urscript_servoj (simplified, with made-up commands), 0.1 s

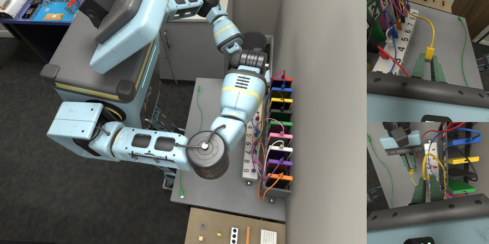R joints 109 9 -92 90 94 -76 -16, 451 65 255, 5 21 -98, 99 11 8, 11. L joints 70 52 -90 106 125 -30 -76, 389 84 90, 0 -87 -50, -100 0 0, 14. Torso joints 492. Base. Camera 429 -477 1025, -23 44 -87, 97 20 -16
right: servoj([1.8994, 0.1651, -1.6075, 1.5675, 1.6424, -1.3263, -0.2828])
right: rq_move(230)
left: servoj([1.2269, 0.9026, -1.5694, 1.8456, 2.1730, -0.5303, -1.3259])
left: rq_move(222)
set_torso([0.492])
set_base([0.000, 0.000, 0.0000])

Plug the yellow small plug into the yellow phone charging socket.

right: servoj([1.8977, 0.1777, -1.6068, 1.5753, 1.6429, -1.3243, -0.2873])
right: rq_move(254)
left: servoj([1.2347, 0.8938, -1.5769, 1.8442, 2.1641, -0.5252, -1.3112])
left: rq_move(254)
set_base([-0.002, 0.010, 0.0001])
